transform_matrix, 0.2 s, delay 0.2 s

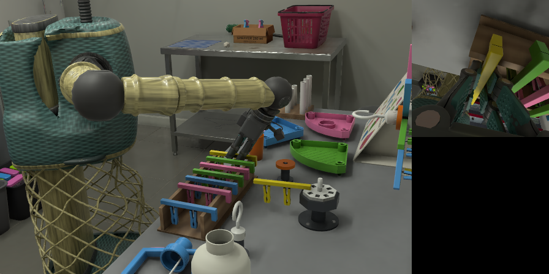R 543 -442 68, -47 21 -86, -42 -91 1, 11. Camera 466 -1692 615, -1 93 -36, 100 -1 -5
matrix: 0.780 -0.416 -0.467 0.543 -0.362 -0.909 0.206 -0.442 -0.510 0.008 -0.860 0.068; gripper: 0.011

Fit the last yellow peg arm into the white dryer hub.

matrix: 0.781 -0.416 -0.466 0.544 -0.362 -0.909 0.206 -0.442 -0.509 0.008 -0.861 0.073; gripper: 0.000
